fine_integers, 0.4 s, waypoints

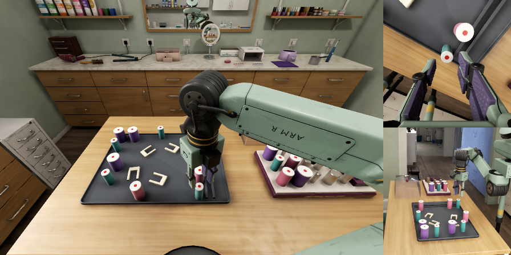R 475 -19 111, 0 -1 -100, 53 -85 0, 37. Base. Camera 242 1 473, 78 1 -63, 1 -100 0
47457,-1933,11093,30180,8571,-56,3709,0,0,0

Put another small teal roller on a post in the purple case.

47579,-1927,6770,30220,8437,36,3709,-12,9,0
